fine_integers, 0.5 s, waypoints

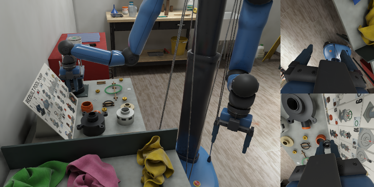R 392 -531 175, 0 0 -100, 65 -76 0, 23. L 409 264 193, 12 2 -99, 0 -100 -2, 94. Base. Camera 1057 275 724, -74 -44 -50, -51 86 1
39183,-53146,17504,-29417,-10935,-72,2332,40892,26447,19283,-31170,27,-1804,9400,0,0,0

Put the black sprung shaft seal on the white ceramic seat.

27157,-67407,21671,-29455,-10941,3,1741,40877,26451,19289,-31164,26,-1804,9400,-16,5,-1
